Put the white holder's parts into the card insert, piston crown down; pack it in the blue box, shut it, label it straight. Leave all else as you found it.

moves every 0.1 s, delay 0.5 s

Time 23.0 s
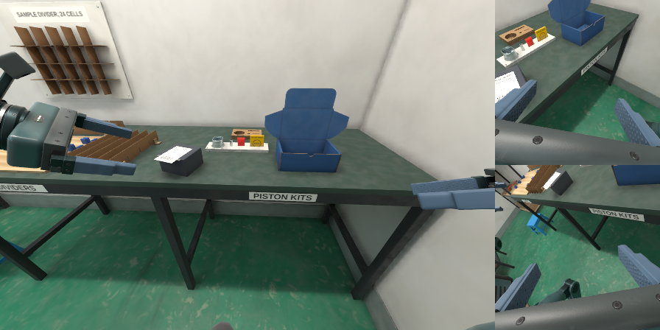C531 R563544302427552545567537564110e622579240 L440535324570550552548522415110e374568261 E493531

hold
R500498500 L500498500
R500493500e500493500 L500493500e500493500
R500486500e500486500 L500487500e500486499
R500480500e500480500 L500480500e500480500
R500476500e501477501 L500476500e500477502
R500474500e502475502 L500474500e500476503
R500477500e501477501 L500477500e500478501
R500479500e500479500 L500479500e500479500
R500480500e499480500 L500479500e500479500
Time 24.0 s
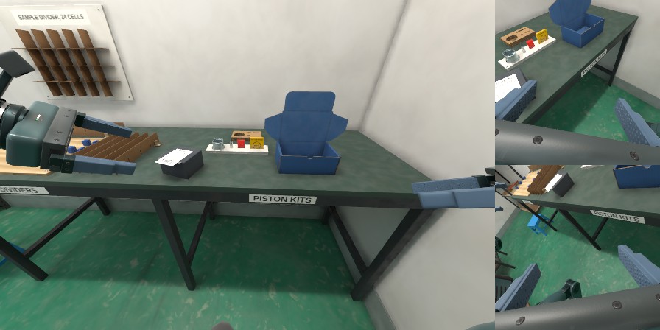C531 R563544302427551545567537564110e622579241 L440535324570550552548522415110e374569261 E493531

R500480500e499480500 L500479500e500479500
R500480500e500480499 L500479500e500479499
R500478500e500478500 L500479500e500479500
R500478500e500478500 L500478500e500478500
R500479500e500479500 L500479500e500479500
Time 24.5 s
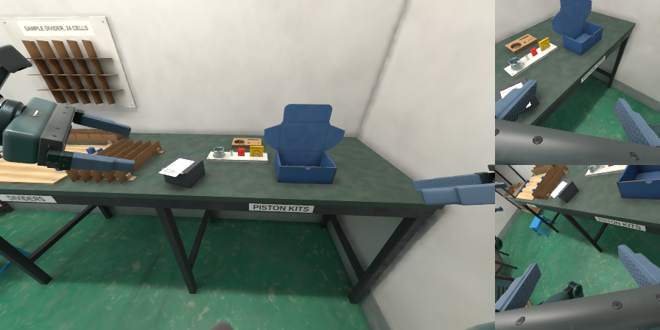C531 R563542302427552545567537564110e622578241 L440533324570550552548522415110e374568262 E493531

R500480500e500480500 L500480500e500480500
R500480500e500480500 L500481500e500481499
R500483500e498482498 L500482500e500482498
R500488500e497487496 L500488500e500485496
L500495500
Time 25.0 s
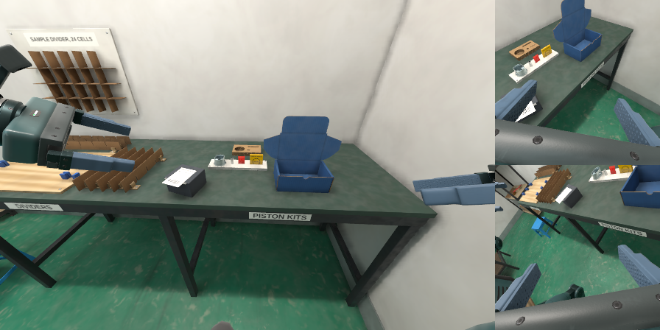C531 R563542302427552545567537564110e622578241 L440533324570550552548522415110e375568262 E493531

hold
hold
hold
hold
R500499500
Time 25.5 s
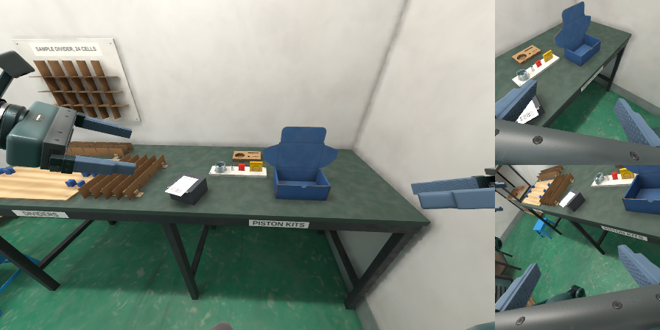C531 R563544302427552545567537564110e622579241 L440535324570550552548522415110e374569261 E493531

B506499495
B517498486
B530496475
B542495465
B552493456
B559491450
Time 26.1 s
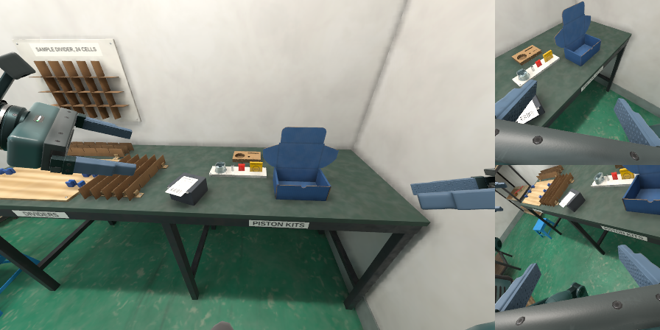C531 R563544302427552545567537564110e622579241 L440535324570550552548522415110e374568260 E493531

B563490447
B564490446
B562490447
B557491451
B550493457
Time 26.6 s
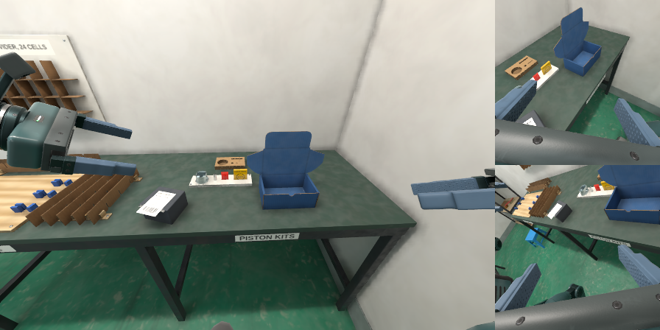C531 R563544302427551546567537564110e621579240 L440535324570549552548522415110e374568255 E493531

B541495465
B529496475
B516498486
hold
hold
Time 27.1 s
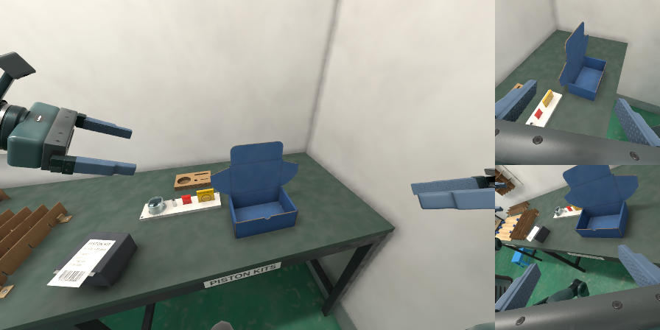C531 R563544302427552545567537564110e621578239 L440535324570550552548522415110e374568256 E493531

hold
hold
hold
hold
hold
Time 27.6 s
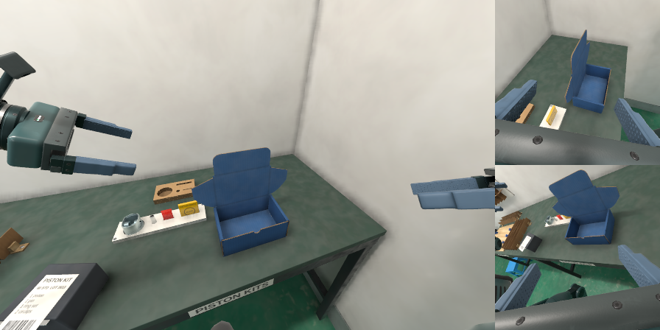C531 R563544302427552545567537564110e621578240 L440535324570550552548522415110e374568261 E493531

E507501
E529504
E561509
E588513
E599514
E587512
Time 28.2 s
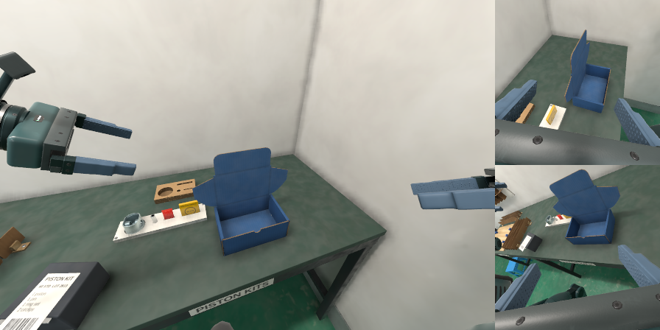C531 R563544302427552546567537564110e622578240 L440535324570550552548522415110e374568261 E493531

E557508
hold
hold
hold
hold
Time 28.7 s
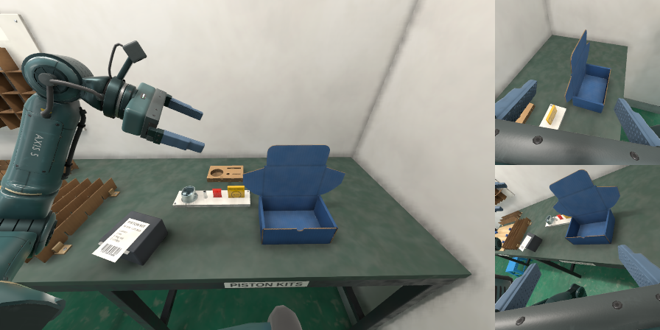C534 R585543274448552568585537537110e618577196 L478534338583550524515522404110e394567302 E513534

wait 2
L500503502499498500460
L500507504499495501460
L500514507497491501460
L500521510496487502460
L500529515494483502462
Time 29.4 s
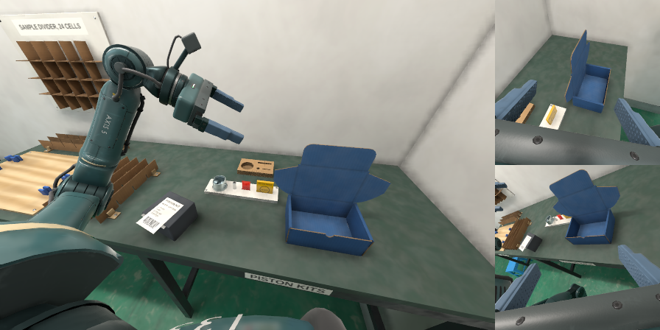C535 R591543261459552575590537524110e612577179 L494533340586550512501522402110e405567316 E522536

L500535519493479503500
L500540521491475504500
L499541521491474504500
L498542521491473503500
L498543521492473503500
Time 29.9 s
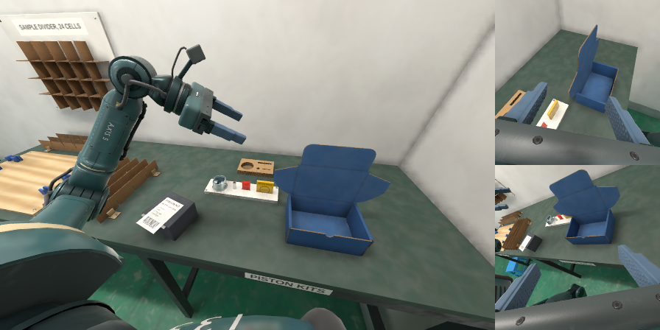C535 R591543261459552575590537524110e612577179 L494539343583552520512518402078e403568314 E522536

L498543520491473504500
L498542520491473504500e521517505
L497542520491473504500e525518505
L497543519491474504500
L497541517492475504500
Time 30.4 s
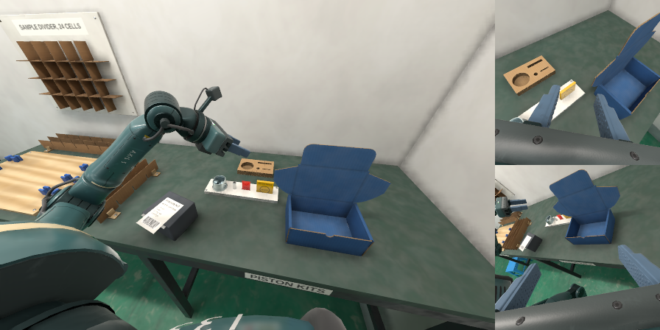C535 R591543261459552575590537524110e612577179 L494560354565562544553506415049e401572311 E522536

L498538515493476503500
L498531513494480503500e518505505
L498525510495484502500e511497507
L499516507496489501500e506495506
L499510504497494501500e503496504
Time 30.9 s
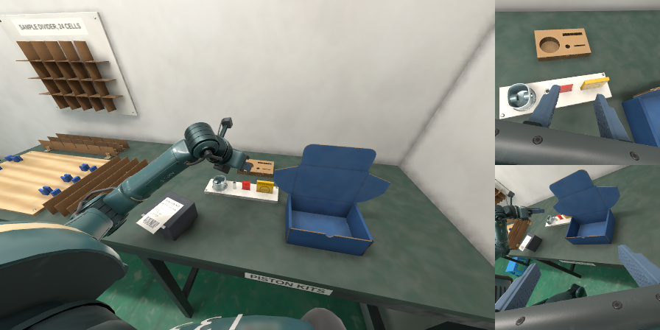C535 R591543261459552575590537524110e612577179 L493583364535574558586499449049e412581313 E522536

L500504502e501497502
L500501500500499500500
L500500500
hold
hold
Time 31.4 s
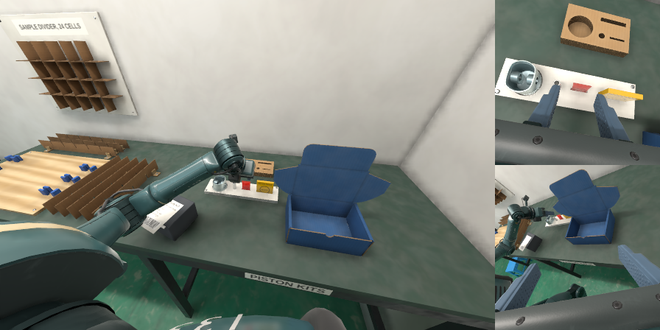C535 R591543261459552575590537524110e612577179 L492598370512581557598500481049e420583315 E522536

L501504502
L503509504
L505517507499501501500
L507523509498501501500
L508526510497501500500
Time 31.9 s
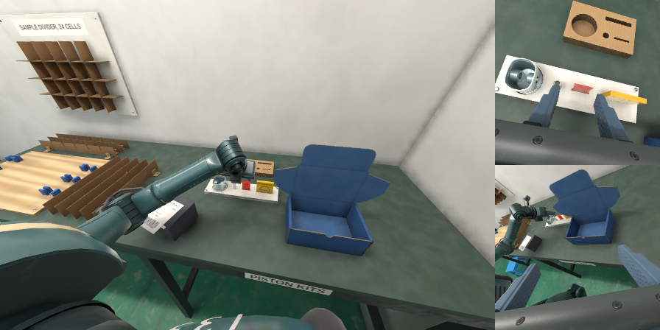C535 R591543261459552575590537524110e612577179 L492599371510582557599500483049e420582316 E522536

L507525510
L505519508499500500500
L504512506
L502506503
L501502501
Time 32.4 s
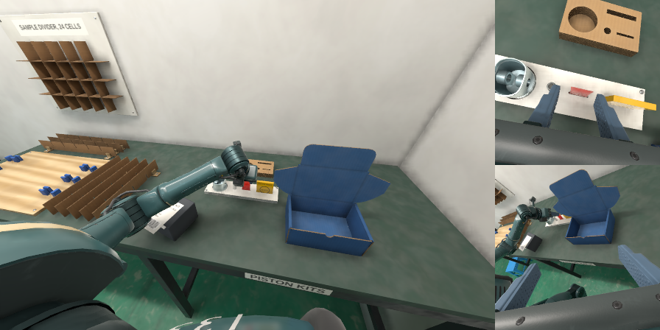C535 R591543261459552575590537524110e612577179 L494607374510583555598500482049e422584316 E522536

hold
hold
L500499500500500500483
hold
hold
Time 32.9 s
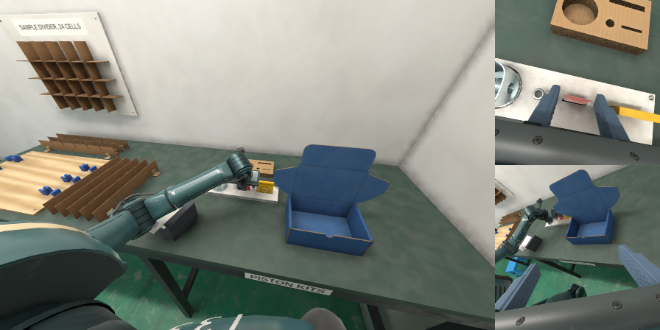C535 R591543261459552575590537524110e612577179 L497615377510584553598500482049e425586315 E522536

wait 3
L500499500500500500496
L500495501
L500491501
L500489500
L501484501
L504478505
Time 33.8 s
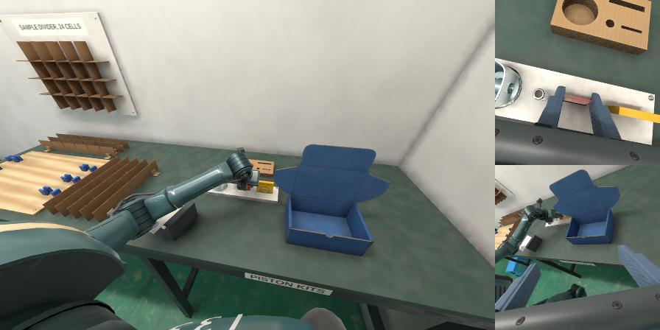C535 R591543261459552575590537524110e612577179 L497615377510584553598500482035e425586315 E522536

L512479515501500500500
L521487528502500499500
L527495537504500499500e530486515
L530498540505500499500e531480516
L530498541505500499500e532475516
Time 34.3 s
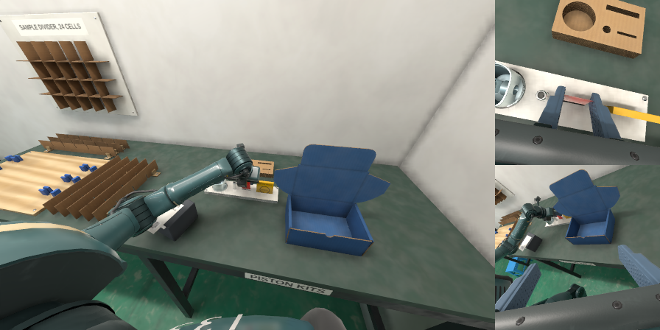C535 R591543261459552575590537524110e612577179 L497610378510584554598500482035e426584317 E522536

L530498541504500499500e536472514
L527501537504500499500e535476509
L521507528504500499500e530485504
L512512517e519491502
L505513508e509496501
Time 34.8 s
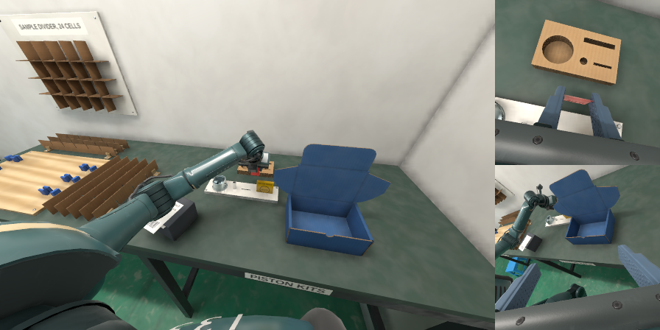C535 R591542261459552575590537524110e612577179 L508603392510581557598500482035e439577324 E522536

L501509502e502499500
L500505500
L500502500
hold
hold
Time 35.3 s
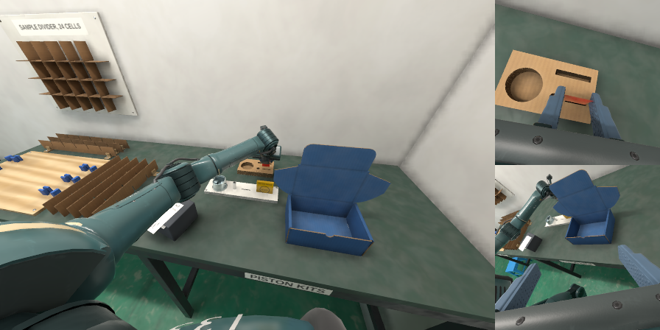C535 R591543261459552575590537524110e612577179 L520605409511578562598500483035e455566328 E522536

L500501499
L501502498501500500500
L502504499
L502505499
L501505499
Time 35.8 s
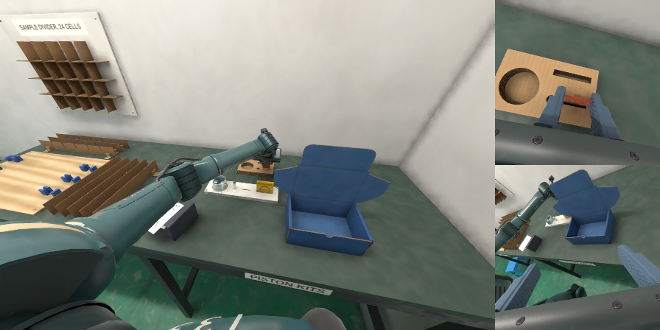C535 R591543261459552575590537524110e612577179 L520608409511578562598500482035e455566328 E522536

L500506500
L500506500
L500506500
L500505500
L500505500
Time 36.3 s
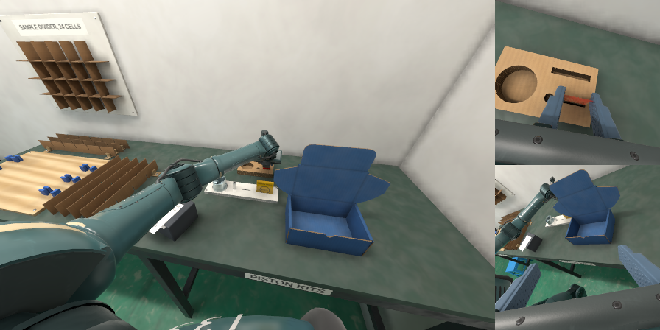C535 R591543261459552575590537524110e612577179 L521609409511577563598500482035e455567327 E522536

L500505500
L500506500
L499505500
hold
hold
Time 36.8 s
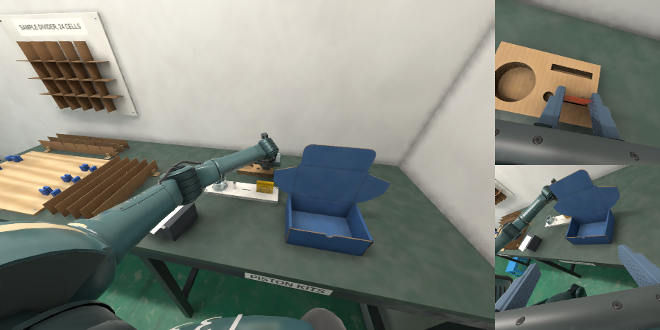C535 R591543261459552575590537524110e612577179 L521613409511577563598500482035e456568327 E522536

hold
L500499500500500500537
hold
hold
hold
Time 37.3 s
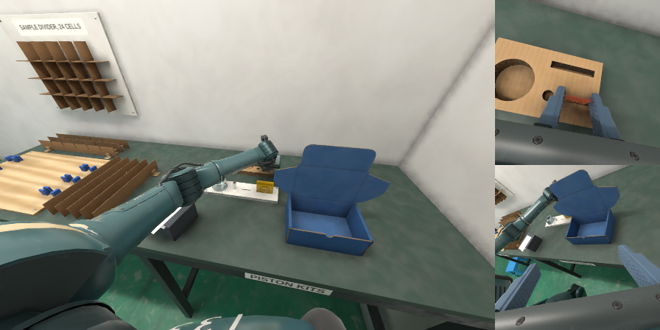C535 R591543261459552575590537524110e612577179 L520615409511577563598500482035e456569326 E522536

hold
hold
hold
hold
hold
L500495500
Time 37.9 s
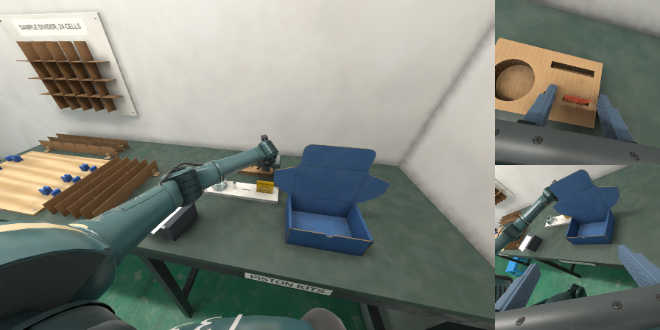C535 R591543261459552575590537524110e612577179 L520615409511577563598500482062e456569327 E522536

L499488500
L494479497
L486476492499500500500
L471482485
L459491479498500500500
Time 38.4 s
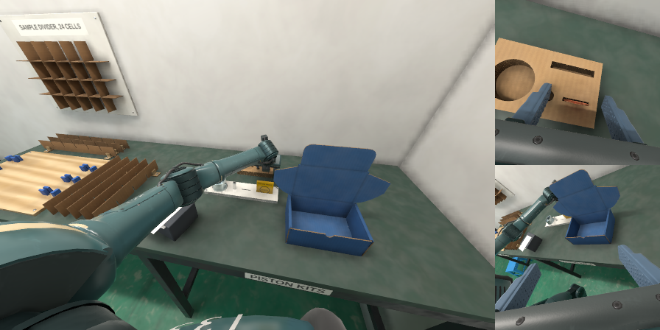C535 R591543261459552575590537524110e612577179 L520615409511577563598500482072e456569327 E522536

L452496476498501501500
L452495475497501501500
L452496474
L452496475497500500500
L451496475
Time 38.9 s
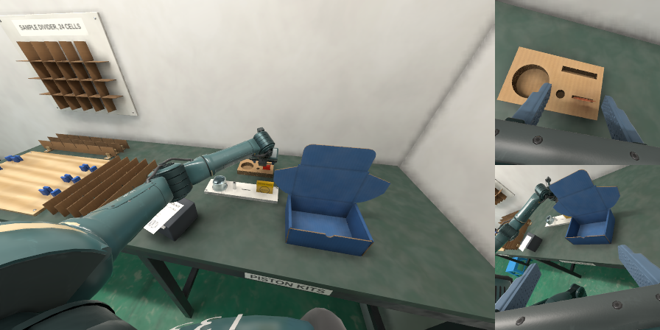C535 R591543261458551575590537524110e611577179 L514605405511577562598500482072e446567328 E522536

L452497475497500501500
L458504478
L466513482498501500500
L478523489
L490529495
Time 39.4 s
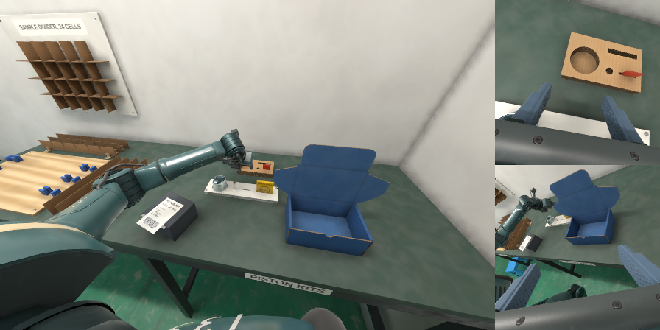C535 R591543261458551575590537524110e612577179 L489603392511580559598500482072e418568322 E522536

L498527499
L500518500
L500509500
hold
hold
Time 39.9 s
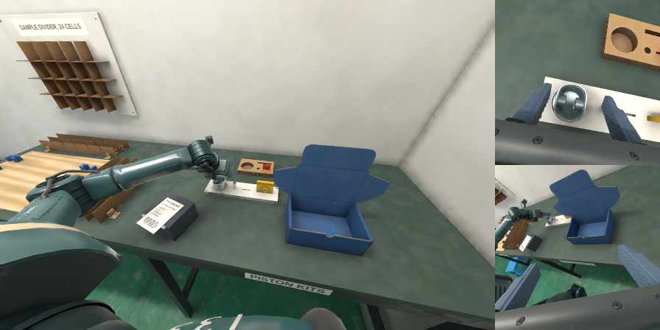C535 R591543261458551575590537524110e612577179 L469607382511582557598500481072e398565312 E522536

hold
L500500500500500501472
hold
hold
hold
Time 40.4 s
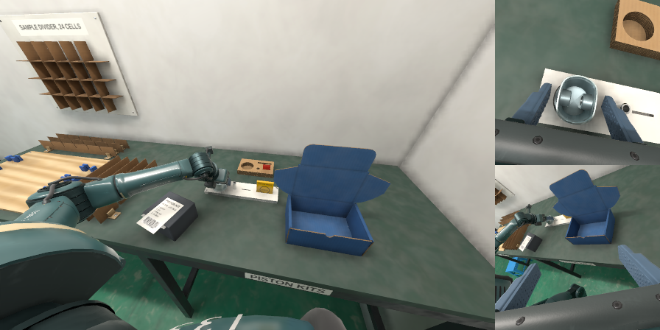C535 R591543261459552575590537524110e612577179 L469615382511582556598500481072e398568311 E522536

hold
hold
L500495500
L500487500
L502479503
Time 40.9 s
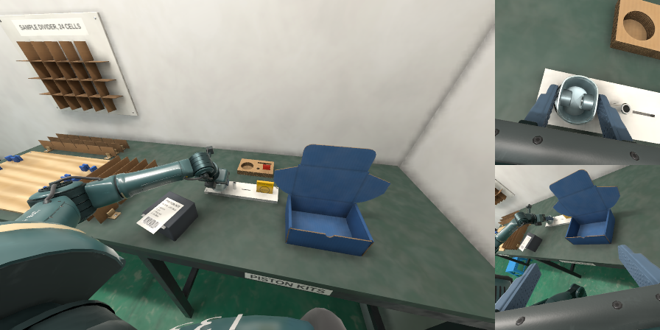C535 R591543261459552575590537524110e612577179 L469615382511582556598501481055e399568311 E522536

L507476508
L516481518e518497515
L526489530e532501522
L533495538500500499500e542504524
L535496541e547503523
L535496541e550500521
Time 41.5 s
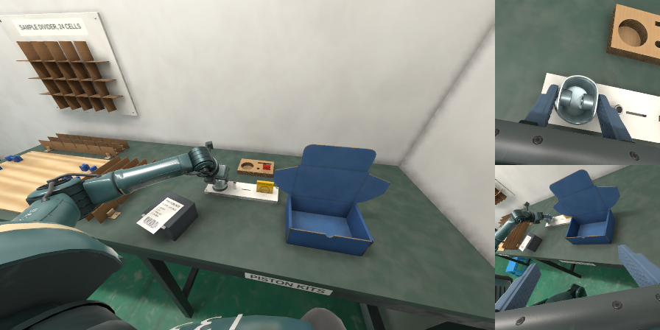C535 R591543261459552575590537524110e612577179 L469611382510582556598501481054e399566312 E522536

L536496541e553495519
L533499538
L527505531
L517510520
L508512509
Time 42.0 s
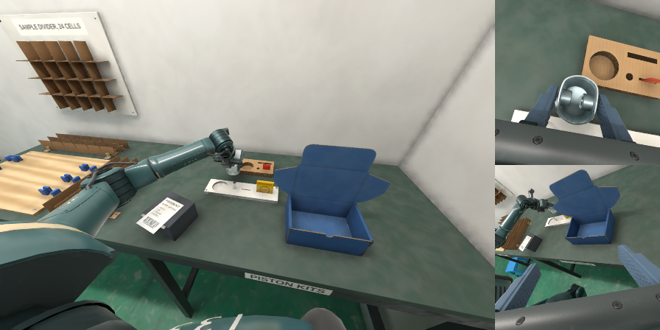C535 R591543261459552575590537524110e612577179 L484604400511582556598500481054e416566322 E522536

L501510503
L500506500
hold
hold
hold
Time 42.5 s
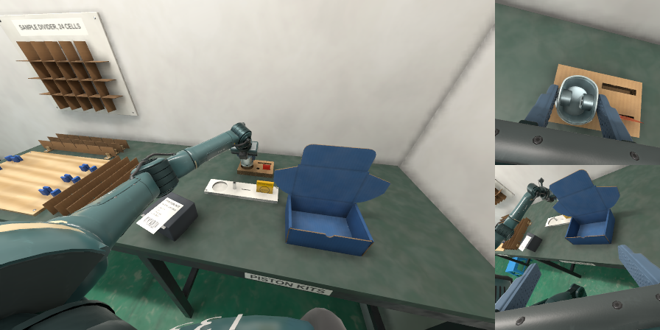C535 R591543261459552575590537524110e612577179 L498606416511582556598500481054e440564329 E522536

L499501500
L499503500
L499504501
L500504500
L501505500
L500505500
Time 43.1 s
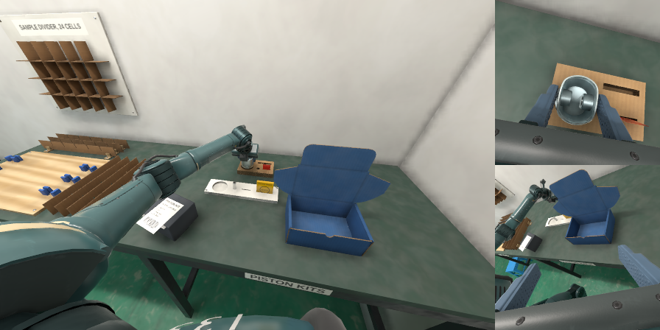C535 R591543261459552575590537524110e612577179 L498609416511582557598500481054e441565329 E522536

L500505500
L500505500
L500505500
L499505500
L500505500
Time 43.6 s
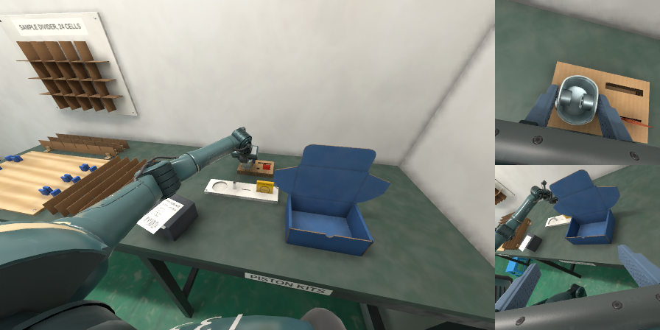C535 R591543261459552575590537524110e612577179 L498611416511582557598500481054e442566328 E522536

L500505500
L500504499
hold
hold
hold
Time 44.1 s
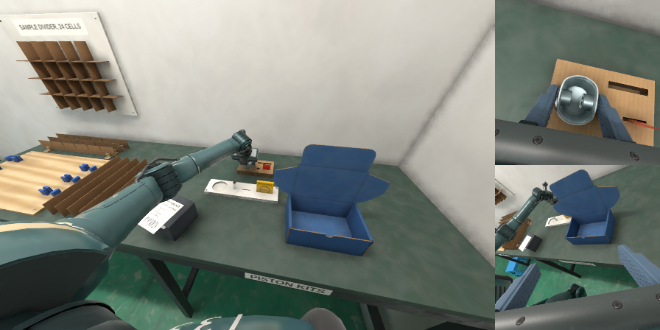C535 R591543261459552575590537524110e612577179 L498614416511582557598500481054e442567328 E522536

L500501500499500500510
L500501500499500500508
hold
hold
L500496500
L500491500
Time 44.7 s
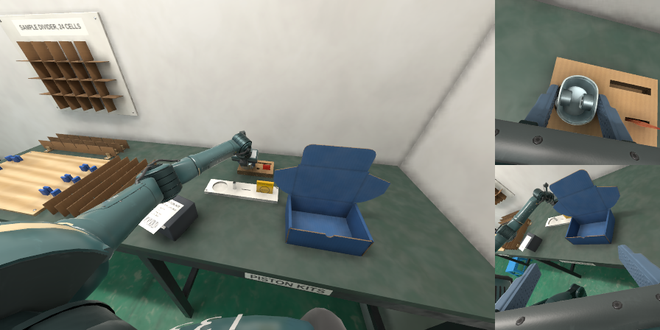C535 R591543261459552575590537524110e612577179 L498615416511582557598500481054e442568328 E522536

L499485497
L497479492
L493481480
L488489465
L483498455
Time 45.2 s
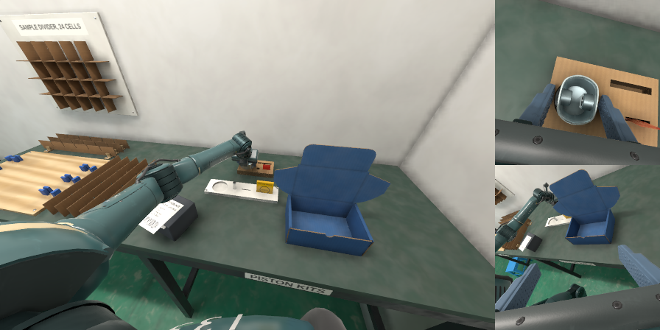C535 R591543261459552575590537524110e612577179 L498615416511582556598500481062e442567328 E522536

L482501451
L483502450
L483502451
L485507458
L490516471
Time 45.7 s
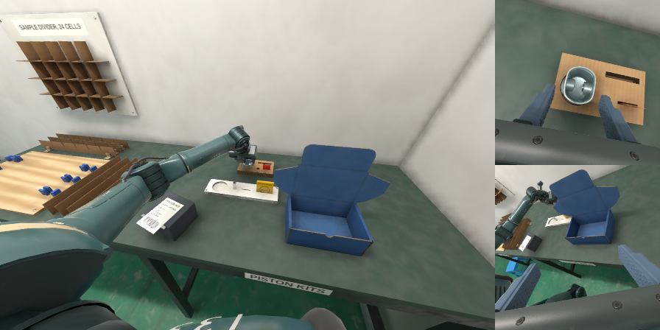C535 R591543261458551575590537524110e612577179 L495607408511582556598500481062e432567327 E522536

L495521484
L498519494
L499512499
L500505500500499500500
hold
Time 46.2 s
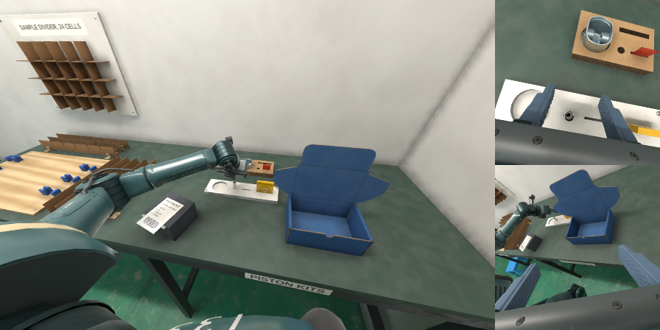C535 R591543261458551575590537524110e612577179 L486608383511582557598500481062e412569319 E522536

L500501500500500500500
hold
hold
hold
L500499500500500500460
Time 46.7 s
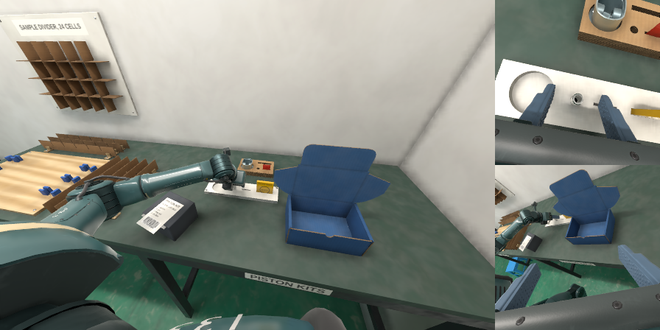C535 R591543261459552575590537524110e612577179 L484615379511582556598500481062e410572317 E522536

L500499500500500500460
L500500500500500500460
L500500500500500500460
L500500500500500500467
hold
hold
